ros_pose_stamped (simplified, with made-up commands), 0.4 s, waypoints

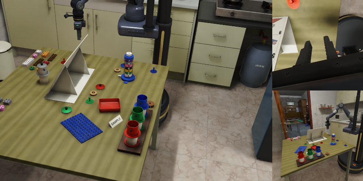R 393 376 948, 0 0 -100, 15 -99 0, 31. Base. Camera -141 2197 1813, 6 -82 -57, -99 -11 5
pose: {position: {x: 0.3935, y: 0.3763, z: 0.9481}, orientation: {x: 0.997, y: 0.073, z: 0.001, w: 0.001}}
gripper: {position: 0.0306}
base: {forward: 0.0000, left: 0.0000, turn_left: 0.000}

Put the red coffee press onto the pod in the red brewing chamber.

pose: {position: {x: 0.3928, y: 0.3765, z: 0.9483}, orientation: {x: 0.997, y: 0.073, z: 0.002, w: 0.001}}
base: {forward: 0.0289, left: 0.0003, turn_left: 0.004}
